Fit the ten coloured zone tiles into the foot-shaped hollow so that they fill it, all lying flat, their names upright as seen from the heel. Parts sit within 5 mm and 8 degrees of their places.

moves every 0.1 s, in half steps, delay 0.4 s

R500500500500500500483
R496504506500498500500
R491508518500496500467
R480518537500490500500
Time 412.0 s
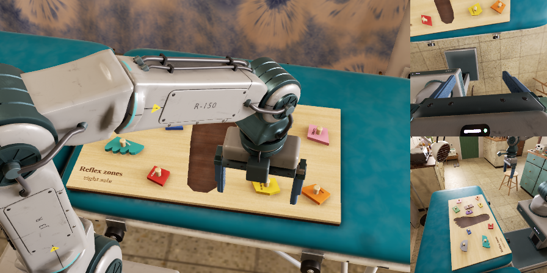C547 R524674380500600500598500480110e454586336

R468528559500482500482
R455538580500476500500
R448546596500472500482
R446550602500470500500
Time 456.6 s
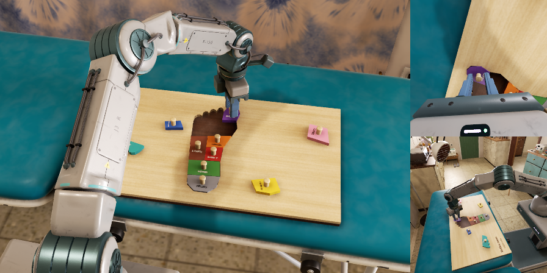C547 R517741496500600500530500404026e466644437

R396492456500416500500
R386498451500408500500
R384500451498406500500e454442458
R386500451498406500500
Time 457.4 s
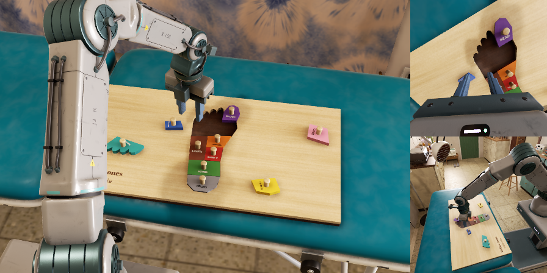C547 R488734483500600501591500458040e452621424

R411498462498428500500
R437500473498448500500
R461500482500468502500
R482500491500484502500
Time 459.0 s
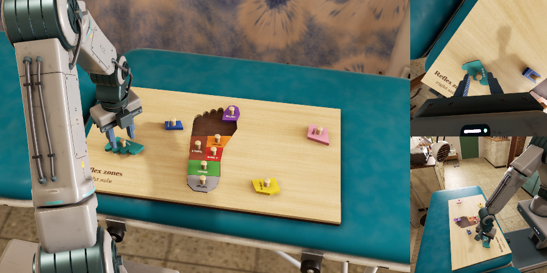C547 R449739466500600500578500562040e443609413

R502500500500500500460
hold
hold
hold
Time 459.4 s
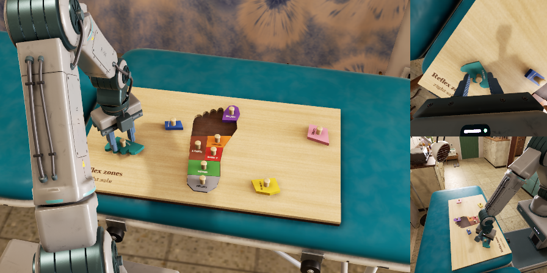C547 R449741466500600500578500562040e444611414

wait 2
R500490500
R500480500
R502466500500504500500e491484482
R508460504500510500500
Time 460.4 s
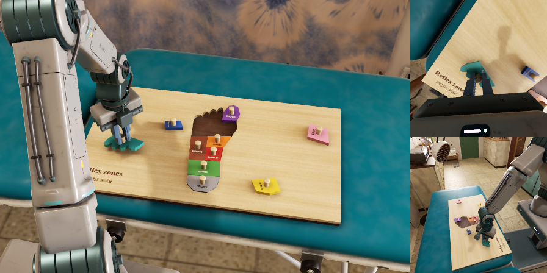C547 R450736466500600500580500561013e443609412

R577500537500602500500
R578500539502606498500
R578500539500606498500
R578500539500606500500e498542540
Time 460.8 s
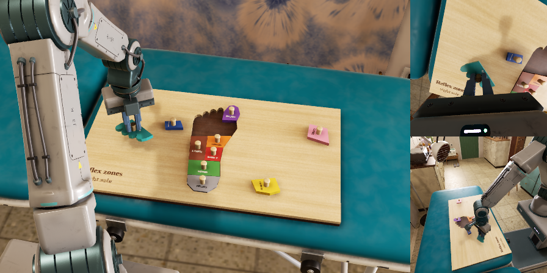C547 R458731471500600500597500523013e443608411

R578500539502606500500
R576500539502606500500
R578500539500606500500
R579502537500604500500
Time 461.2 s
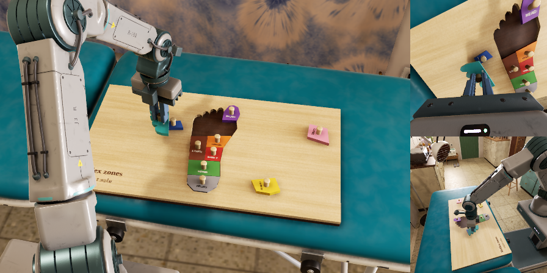C547 R475731479500600499586500449013e443615418

R571510535500594498500
R559518528502582498500
R543528522502560500500
R527534513502536500500
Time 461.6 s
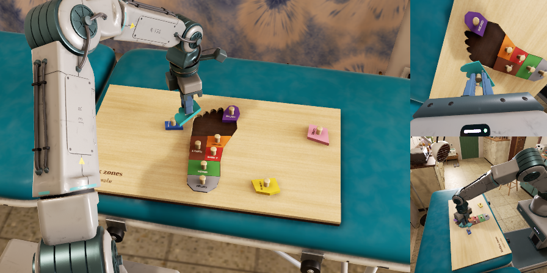C547 R491731488500600500526500404013e445625427

R512530506500516500500
R502520502e498518508
R500510500
hold
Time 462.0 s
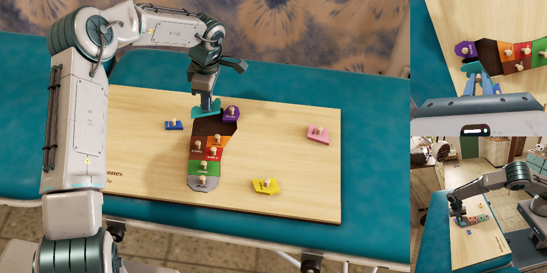C547 R502735493500600500474500403013e450636434

hold
hold
R500500500
hold
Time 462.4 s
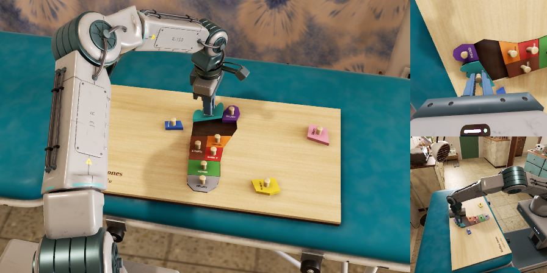C547 R503739494500600500470500404013e451640436

hold
R500506500500502500500
R500510500
R500514500
R500514500
R500514498
R500510498
R500506500
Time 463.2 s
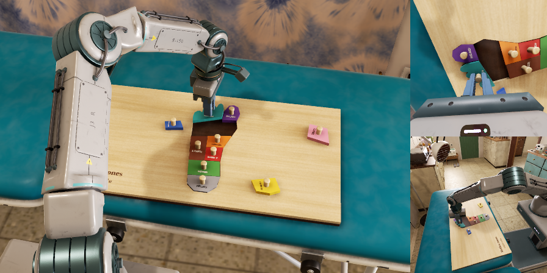C547 R503740494500600500470500405013e451641436

hold
hold
R500500500500500500513
R500498500
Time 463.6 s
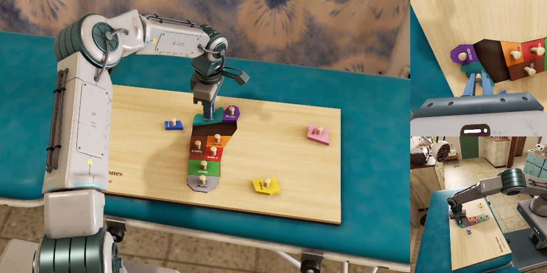C547 R503743494500600500470500405013e451642437

R500490500
R500482498
R502474494
R507466486500500500514
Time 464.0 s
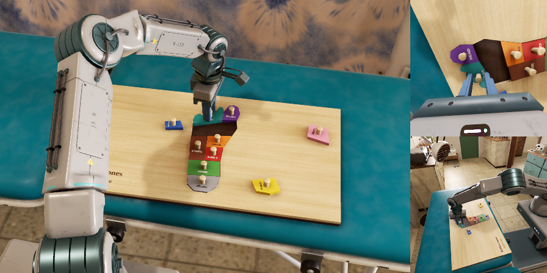C547 R503743494500600500470500405026e451642437

R519466465
R535472439
R552484412
R560494394500498500500e525454473
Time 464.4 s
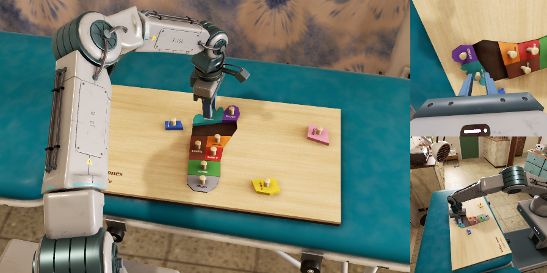C547 R503739493500600500470500405039e451640436

R565500383e533458471
R567500379e541460470
R569498379e547464470
R567498381
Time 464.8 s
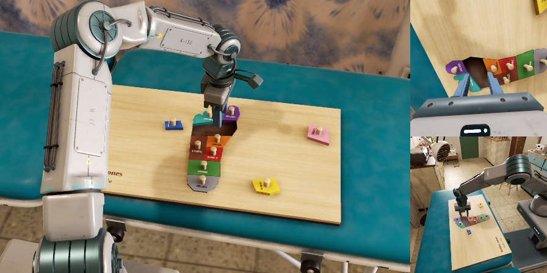C547 R511734479500600500470500405040e453631431

R559500392
R552500406
R537500433
R524500459
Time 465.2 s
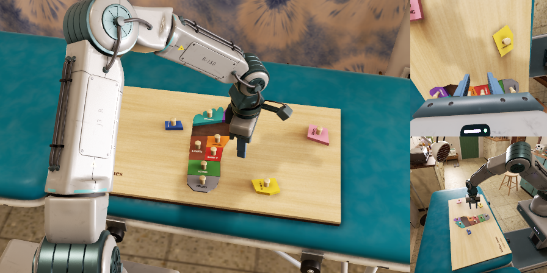C547 R526734454500600501471501404040e461622425

R509500482
R504500494
hold
hold
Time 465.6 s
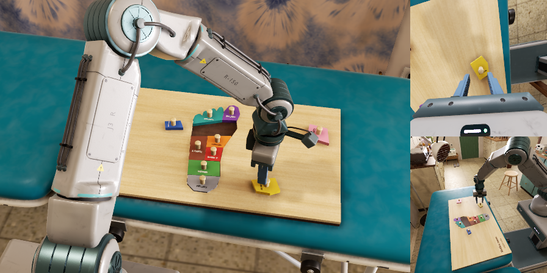C547 R535734436500600501471500404040e471618419

R500510500500498500500
R500522500
R500530502
R500530502
R500520500
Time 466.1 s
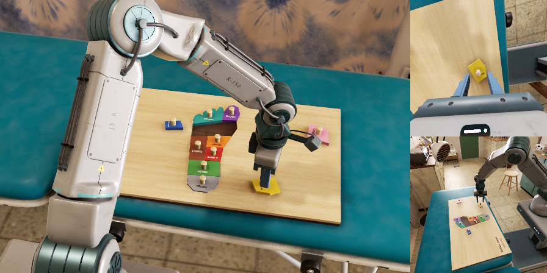C547 R536734435500600500471500404040e472617419

R500510500
hold
R500502500
R500500500500500500460
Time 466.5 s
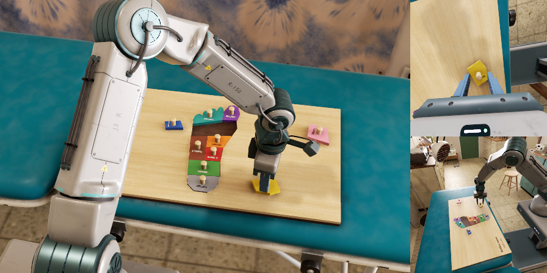C547 R536740435500600500472500404040e474620421

hold
hold
hold
hold
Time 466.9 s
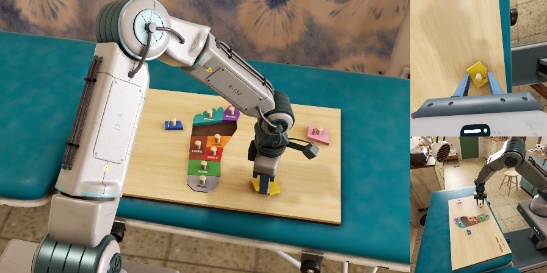C547 R536741435500600500471500404040e475621421

hold
R500490500
R500478500
R498466504500496500500
R496460512500490500500
R485462535500474500500
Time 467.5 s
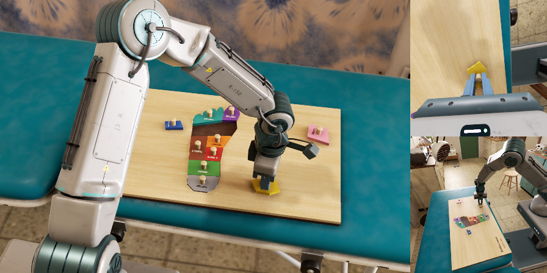C547 R536741435500600500471500404013e475621421

R473470561500454500500e472494501
R460484588498432500500
R451496610498414500500
R447500624500406500500
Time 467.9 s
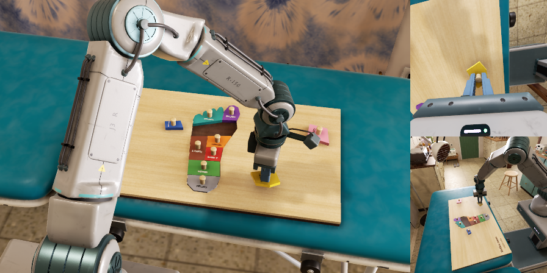C547 R535734437500600500476500403013e472618419

R447502626502406500500
R449508614502414500500
R456520596500426500500
R469528569500446502500
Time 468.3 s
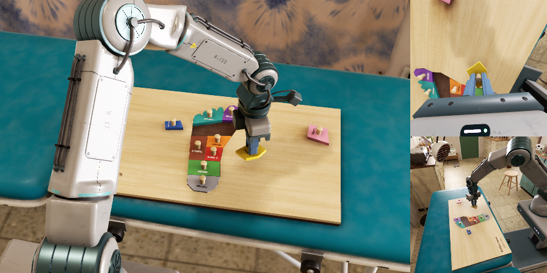C547 R527731457500600499529499404013e467618420

R482534543502466502500
R493530520502484500500
R498522506
hold
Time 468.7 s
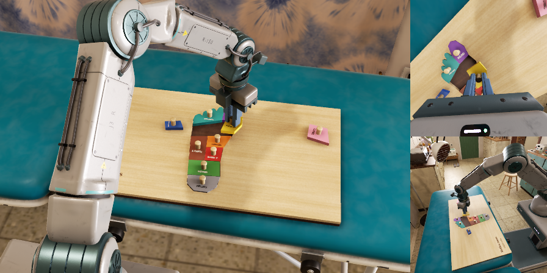C547 R516733479500600499577499436013e466624426

hold
R500500500
hold
hold
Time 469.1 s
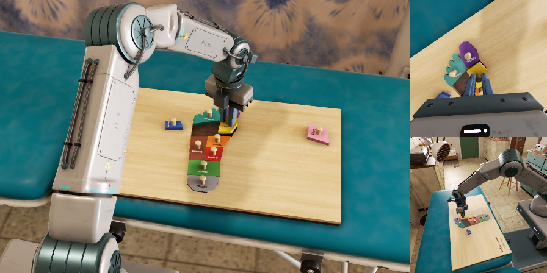C547 R515739483500600500584500445013e468629429

hold
R500504500e496506506
R500510500
R500516500
R502516498
R500512500
R500508500
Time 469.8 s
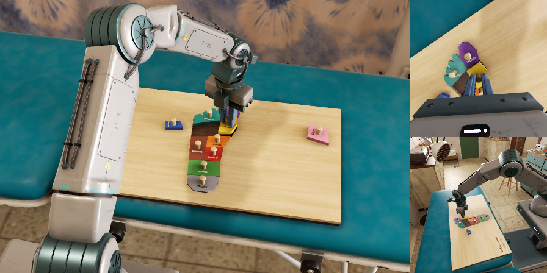C547 R515739483500600500583500445013e468630429

R500506500
hold
hold
R500500500500500500513
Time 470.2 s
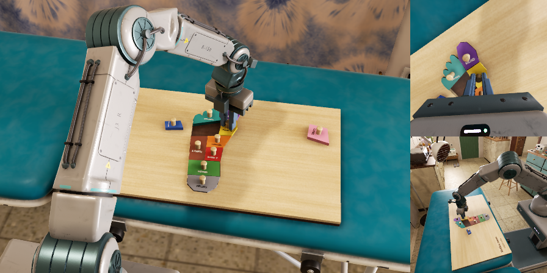C547 R515742483500600500583500445013e468631430

R500498500
R500490500
R500482500
R494472500500502500500
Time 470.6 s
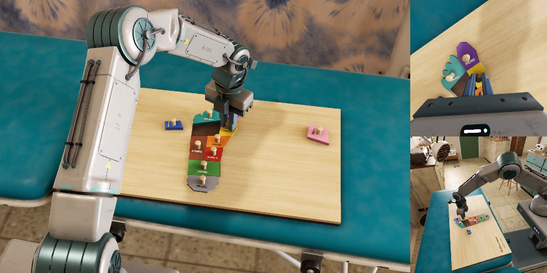C547 R515743483500600500583500445013e468632430

R484466501500504500514
R462466502500512500500
R438474503500520500500
R408486504500526500500
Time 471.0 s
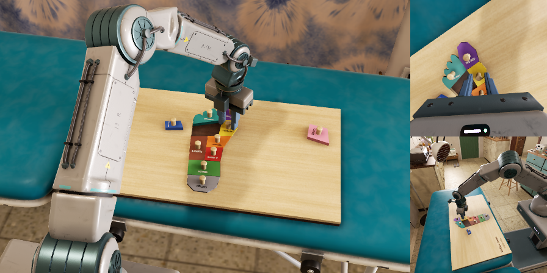C547 R515741483500600500583500445026e468631430

R390494505500532500500
R390498505500532500500e418490493
R402500504500528500500
R430500503498520500500
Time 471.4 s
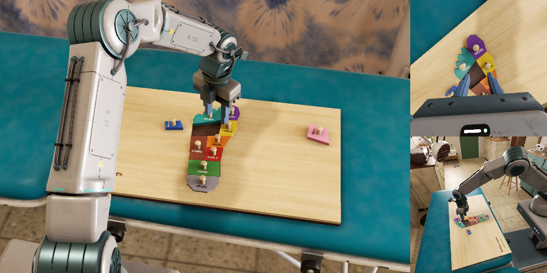C547 R505734483500600500577500436040e462626427

R458500500498514500500
R482500501
hold
hold
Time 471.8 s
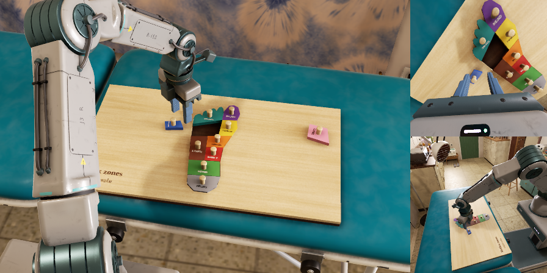C547 R483734484500600500562500422040e446623426

hold
R500512498
R500524498
R500530498
R500528500
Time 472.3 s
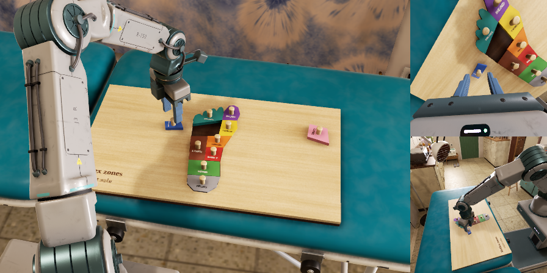C547 R480734484500600500558500419040e442623425

R500520500
R500510500
hold
hold
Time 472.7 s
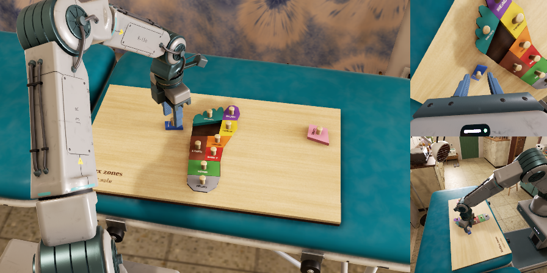C547 R480738484500600500559500419040e442625426

R500500500502500500460
hold
hold
hold
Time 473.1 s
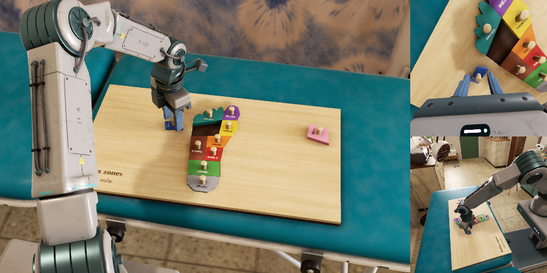C547 R480741484500600500559500419040e443626427

hold
hold
R500490500
R500480500500498500500
R502466500500496500500
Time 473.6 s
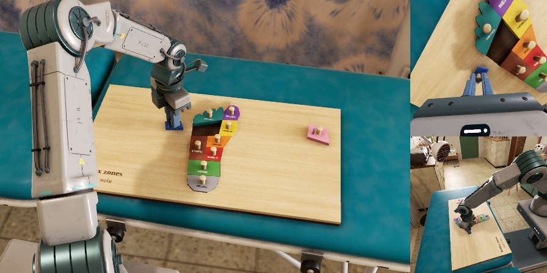C547 R480741484500600500559500419013e443626427

R506460500498488500500
R512462499498470500500
R520470497500448502500
R528484495500424502500
R536492494500404500500
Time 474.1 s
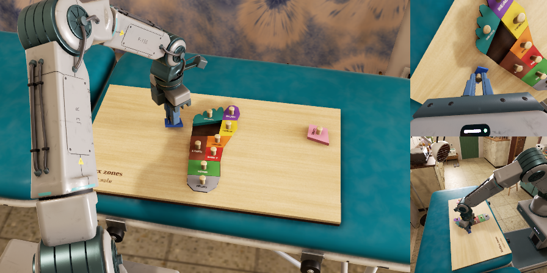C547 R480737484500600501560500420013e443624426

R538500492500394500500e550490492
R538500494500394500500
R536510494500402500500
R532520493500414500500
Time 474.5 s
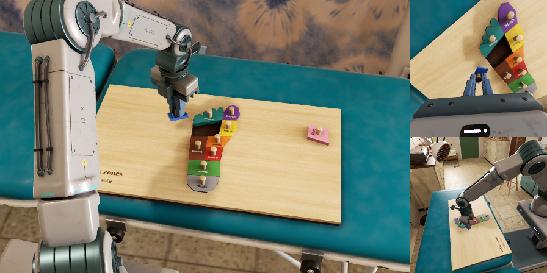C547 R483731484499600500584500446013e448619423

R522530495500438500500
R514532499500462500500
R506528498502482500500
R502520500
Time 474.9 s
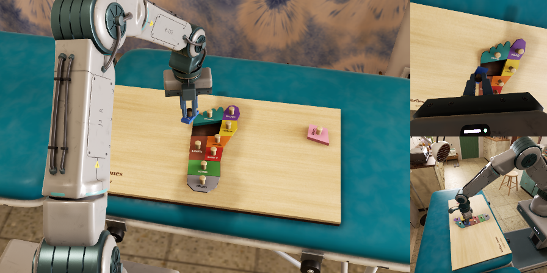C547 R491731482500600500599500517013e459618421

R500512498
hold
hold
R500500500
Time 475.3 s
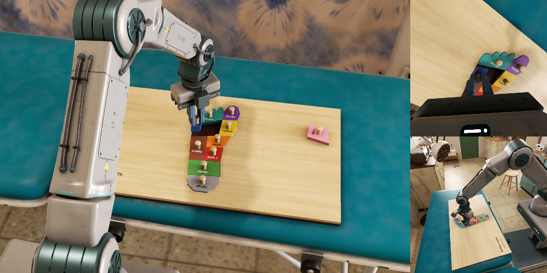C547 R495737482500600500588500548013e466620423

hold
hold
hold
R500504500
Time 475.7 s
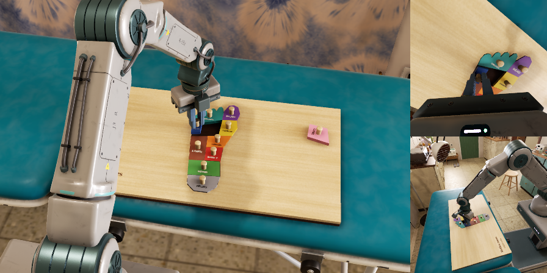C547 R495739482500600501588500548013e466621423

R498508500
R498514500
R500516500
R500514500
R500508500
R500504500
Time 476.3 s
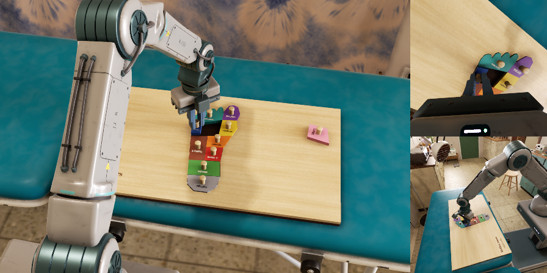C547 R495740482500600501588500548013e466621424

R500502500
hold
hold
R500500500498498500513
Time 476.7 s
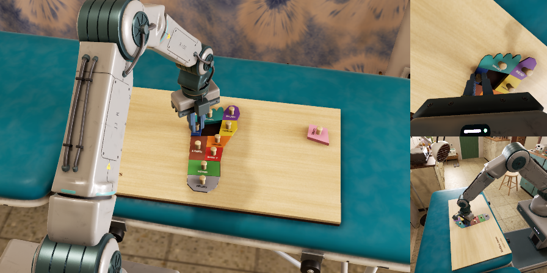C547 R495743482500600501588500548013e466623425

R500498500
R500492500500500500500
R500482500
R506472498500504500500
R516466499500508500514
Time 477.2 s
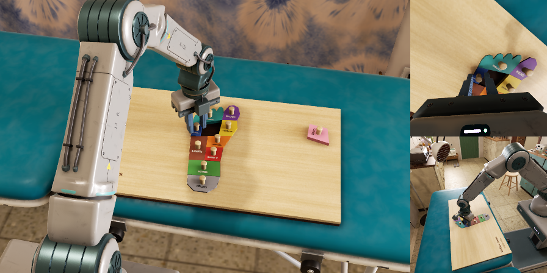C547 R495743482499600500587501548026e467623425

R540466498500522500500
R566474495500538500500
R594486494500556500500e526516507
R616496491500568500500
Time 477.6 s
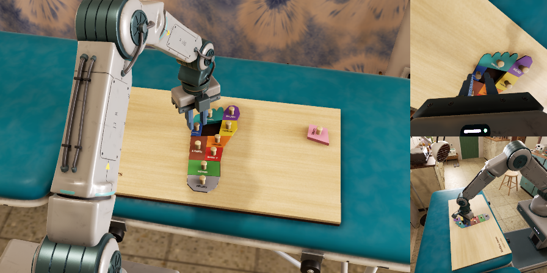C547 R495739481499600500588501547039e466621424

R627500489500574500500
R633500490500576500500
R631500489500576498500
R631500489500576498500
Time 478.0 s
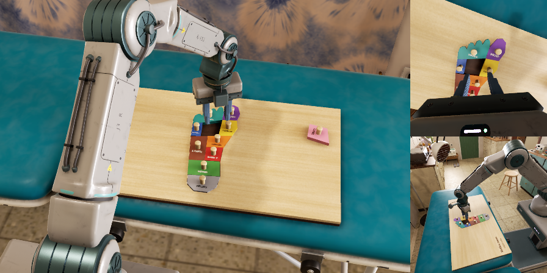C547 R511734480500600500599500517040e470621423

R631500489500576500500
R631500489500576500500
R618502491500570500500
R600500492502560498500
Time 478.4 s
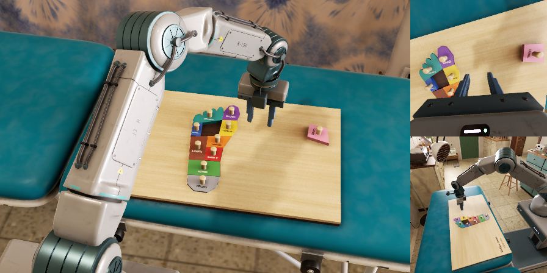C547 R538734479500600500593500463040e481630426

R570500495502542498500
R544500496500526498500
R520500499500512500500
hold
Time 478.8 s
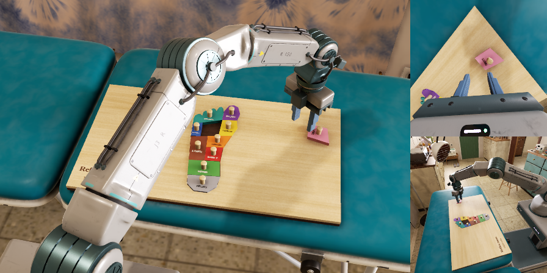C547 R564734477499600499561500421040e497645427

hold
hold
hold
R500512500
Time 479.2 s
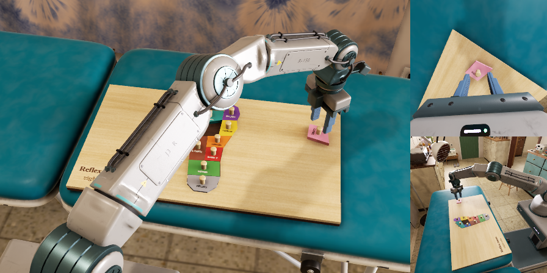C547 R572734476500600500547500412040e505652425

R500524500
R500530500
R500528500
R500520500
R500510500
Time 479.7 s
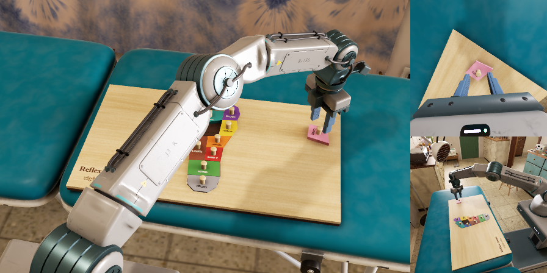C547 R572735476500600500547500412040e505653425

R500502500
R498500500500500500460
R500500500
hold
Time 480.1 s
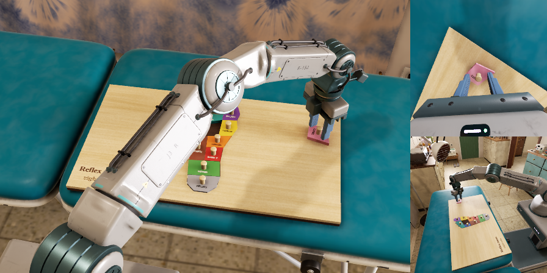C547 R572741476500600500547500412040e505656426

hold
hold
hold
R500490500
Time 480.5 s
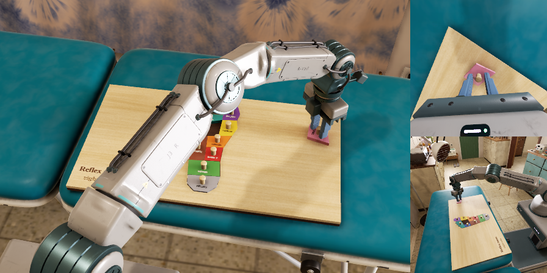C547 R572741476500600500547500412014e505656426

R498480500500498500500
R494466500500496500500e486480501
R486460501500488500500
R462460504500470500500
R432468507500450500500
R400482510500426500500
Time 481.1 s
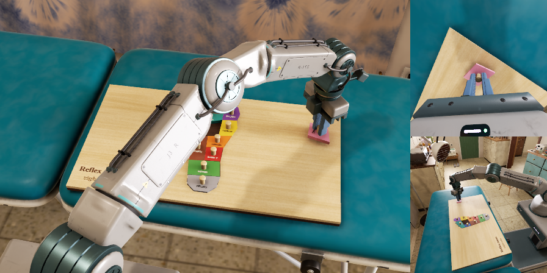C547 R572739476500600500548500412013e505654425

R375494513498406500500
R363498514498396500500
R359498514500392500500
R359500512500392500500e435442485
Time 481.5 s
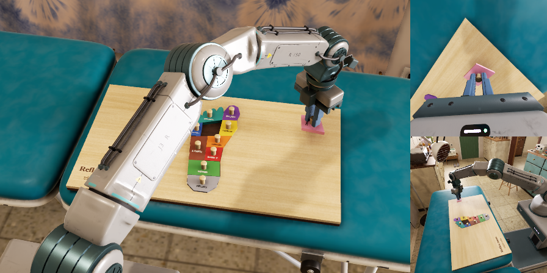C547 R564731477500600500565500424013e498645426

R361502512498394500500
R373510513498402500500
R391518511500416502500
R424528507500440502500
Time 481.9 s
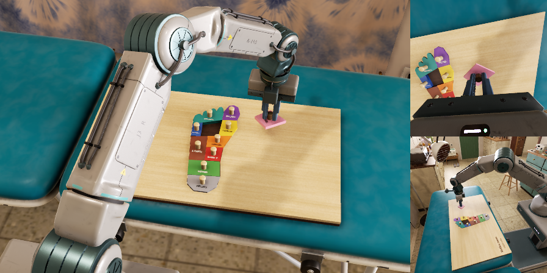C547 R537731479500600500599500486013e483629424

R452532506500464500500
R478530503500484500500
R494522500
hold
